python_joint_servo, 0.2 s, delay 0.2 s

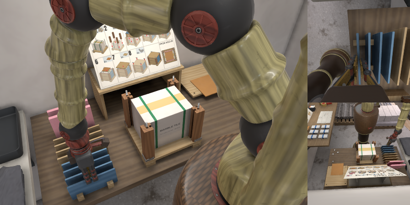R joints -23 39 42 85 0 13 -52, 507 200 97, 1 0 -100, 96 -28 1, 7. Torso joints 409. Base. Camera -40 346 917, 57 -48 -67, -67 -75 -3
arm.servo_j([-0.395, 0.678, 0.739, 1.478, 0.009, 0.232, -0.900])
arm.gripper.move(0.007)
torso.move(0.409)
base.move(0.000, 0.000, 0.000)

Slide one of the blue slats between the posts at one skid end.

arm.servo_j([-0.395, 0.638, 0.733, 1.506, 0.007, 0.251, -0.899])
arm.gripper.move(0.005)
